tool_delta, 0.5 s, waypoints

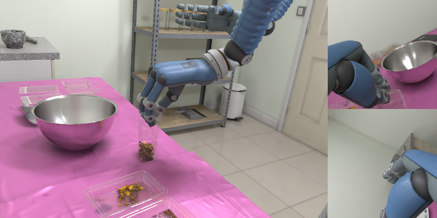R 133 29 1229, -80 -10 -59, -59 7 80, 154, tips 26 -17 196, 37 167 199, 7 168 200, -22 168 194. L -18 320 799, -40 92 2, 85 37 37, 0, tips 26 -61 200, 38 -83 201, 7 -79 199, -22 -81 194. Camera 466, 3 36 93, 100 -8 0

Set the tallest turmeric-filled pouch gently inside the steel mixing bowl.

R500500500500500500500 L503491482t502484496i499507498m500502499r500499500
